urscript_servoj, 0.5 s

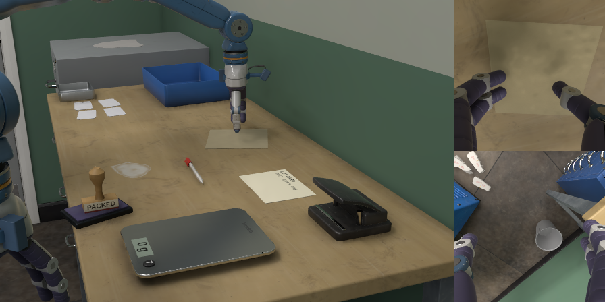R joints 121 0 67 0 -53 -90, 659 -225 92, 0 0 -100, 0 100 0, 126, tips 0 -75 146, 12 74 147, -12 74 147. L joints 113 55 43 -20 -62 70, 488 695 41, 0 0 -100, 39 -92 0, 57, tips 0 38 146, 12 -36 146, -12 -37 147. Torso joints 748. Camera 1105 -581 460, -43 84 -33, 89 45 -3
servoj([2.1091, 0.0002, 1.1637, 0.0000, -0.9295, -1.5710]) # right
rq_move(0) # right
set_thumb([0.000, -0.075, 0.146]) # right
set_index([0.012, 0.074, 0.147]) # right
set_middle([-0.012, 0.074, 0.147]) # right
servoj([1.9722, 0.9516, 0.7478, -0.3515, -1.0736, 1.2256]) # left
rq_move(139) # left
set_thumb([0.000, 0.038, 0.146]) # left
set_index([0.012, -0.036, 0.146]) # left
set_middle([-0.012, -0.037, 0.147]) # left
set_torso([0.748])

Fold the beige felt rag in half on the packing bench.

servoj([2.1058, -0.0014, 1.1577, 0.0000, -0.9333, -1.5696]) # right
servoj([1.8415, 0.9202, 0.6739, -0.2338, -1.0649, 1.1831]) # left
rq_move(138) # left
set_thumb([0.000, 0.039, 0.146]) # left
set_index([0.012, -0.037, 0.146]) # left
